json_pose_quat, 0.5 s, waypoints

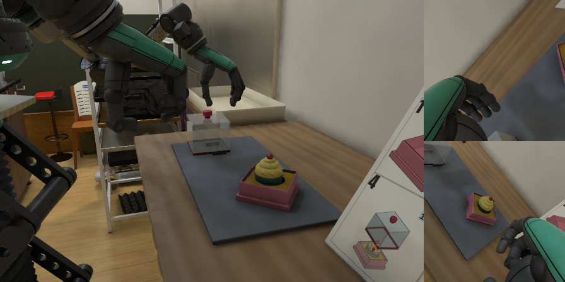R 388 -235 217, 2 2 -100, 80 59 3, 20, tips 17 22 107, 17 72 107, 7 43 74, -10 40 66, -21 39 59. L 514 141 167, 1 -1 -100, -100 4 -1, 43, tips 15 -18 124, 21 -76 125, 4 -76 125, -12 -77 122, -28 -79 109. Base. Camera 444 -629 341, 6 94 -34, 100 -6 -1
{"right": {"position": [0.388, -0.235, 0.217], "rotation": [0.004, 0.451, 0.893, 0.015], "gripper": 0.020, "thumb": [0.017, 0.022, 0.107], "index": [0.017, 0.072, 0.107], "middle": [0.007, 0.043, 0.074], "ring": [-0.010, 0.040, 0.066], "little": [-0.021, 0.039, 0.059]}, "left": {"position": [0.514, 0.141, 0.167], "rotation": [0.001, -0.692, 0.722, -0.005], "gripper": 0.043, "thumb": [0.015, -0.018, 0.124], "index": [0.021, -0.076, 0.125], "middle": [0.004, -0.076, 0.125], "ring": [-0.012, -0.077, 0.122], "little": [-0.028, -0.079, 0.109]}, "base": [0.000, 0.000, 0.000]}

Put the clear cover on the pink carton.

{"right": {"middle": [0.007, 0.044, 0.073], "ring": [-0.010, 0.040, 0.065]}, "left": {"position": [0.483, 0.217, 0.162], "rotation": [0.002, -0.762, 0.647, 0.000], "gripper": 0.044, "thumb": [0.015, -0.017, 0.124], "little": [-0.028, -0.078, 0.109]}}
